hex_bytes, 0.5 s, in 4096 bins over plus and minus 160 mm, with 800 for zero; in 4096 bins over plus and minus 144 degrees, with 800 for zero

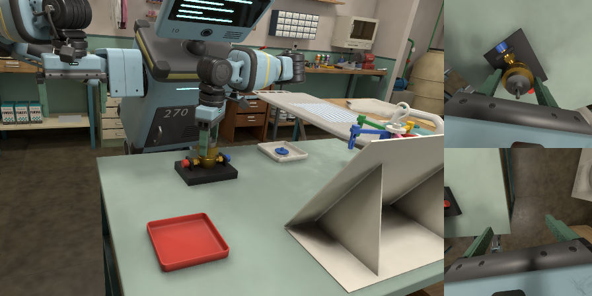R -317 221 705, 0 100 0, -84 0 -55, 110. L -7 327 814, 0 100 0, -31 0 -95, 67. Base. Camera 411, 4 37 93, 100 -10 0

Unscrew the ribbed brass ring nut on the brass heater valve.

8008008008008008000008007FE804801800B69643800800800
